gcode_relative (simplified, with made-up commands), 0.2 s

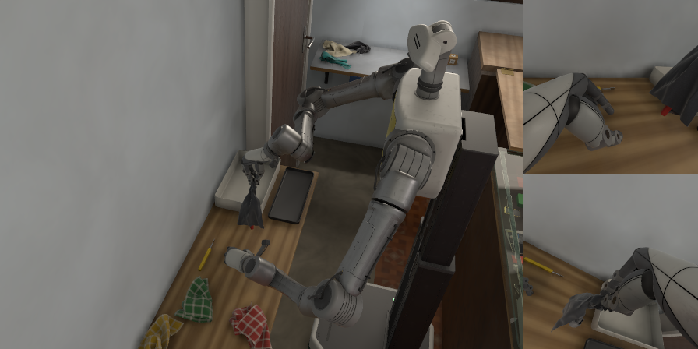R 551 48 262, 0 1 -100, 99 -12 0, 0, tips 17 41 135, 25 53 135, 6 53 136, -11 51 132. L 542 201 47, 0 -71 -71, -100 -1 0, 20, tips 14 -26 134, 17 -75 136, 7 -47 80, -11 -44 71. Base. Camera 178 1222 1371, 21 -72 -66, -96 -29 1

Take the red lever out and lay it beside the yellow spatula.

T1 G91 G1 X1.2 Y-0.3 Z-0.4 A-0.3 B0.1 C-8.0 S0.1
T2 G91 G1 X0.0 Y0.0 Z0.0 A0.0 B0.0 C0.0 S19.3
